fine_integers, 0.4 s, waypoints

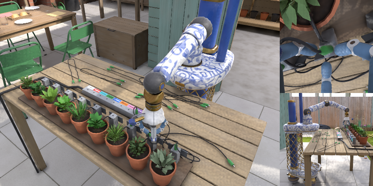R 650 138 100, 2 1 -100, -79 -61 -2, 31, tips 0 -24 133, 20 11 133, -19 11 133. Base. Camera 1145 458 736, -64 -50 -58, -60 80 -1
65028,13835,10006,-28027,13744,-188,3056,0,-2421,13291,2016,1117,13297,-1947,1143,13257,0,0,0

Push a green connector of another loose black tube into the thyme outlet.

65038,13914,10252,-28027,13727,-184,3300,0,-2466,13269,2173,1255,13338,-2133,1181,13301,68,96,4
